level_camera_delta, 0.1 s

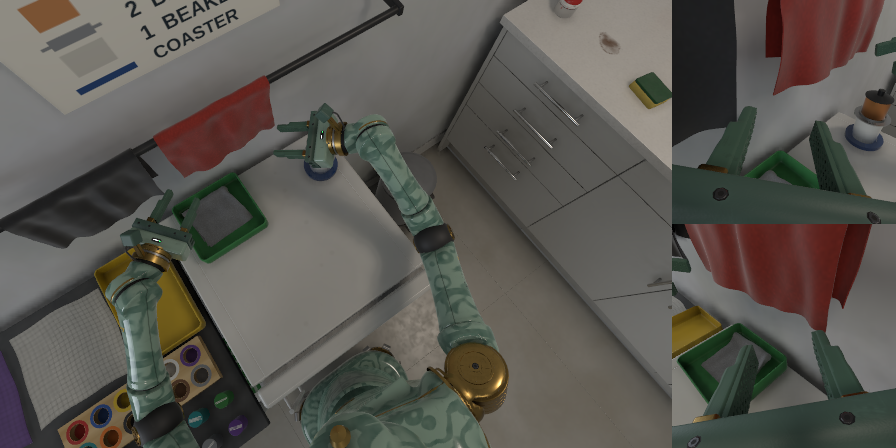R -117 693 417, -93 32 16, 11 -17 98, 48. L -325 704 279, 23 16 96, 95 17 -25, 48. Base. Camera 1795, 0 95 31, 100 0 0

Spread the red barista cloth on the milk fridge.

R505495511491500507500 L499494506505501489500 B500500500
